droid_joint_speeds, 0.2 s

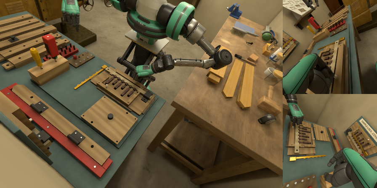R joints 118 81 -94 125 106 -64 -5, 418 -207 1069, 0 1 -100, 64 77 1, 9, tips 15 30 124, 16 64 126, 6 43 74, -10 40 66, -22 39 59. L joints -19 73 6 141 77 -46 -19, 333 161 886, 7 -12 -99, -50 86 -14, 0, tips 21 -44 80, 18 -48 125, 6 -43 74, -10 -40 66, -23 -39 60. Torso joints 250. Base. Camera 907 410 1515, -61 -20 -77, -54 82 21

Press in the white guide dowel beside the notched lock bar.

[0.00, 0.00, 0.00, 0.00, 0.00, 0.00, 0.00, 0.91, 0.000, 0.000, 0.000, 0.000, 0.000, 0.000, 0.000, 0.000, 0.000, 0.000, 0.000, 0.000, 0.000, 0.000, 0.000, 0.08, 0.00, -0.15, -0.04, -0.06, 0.05, -0.01, 1.00, 0.000, 0.000, 0.000, 0.000, 0.000, 0.000, 0.000, 0.000, 0.000, 0.000, 0.000, 0.000, 0.000, 0.000, 0.000, 0.000, 0.000, 0.000, 0.00]
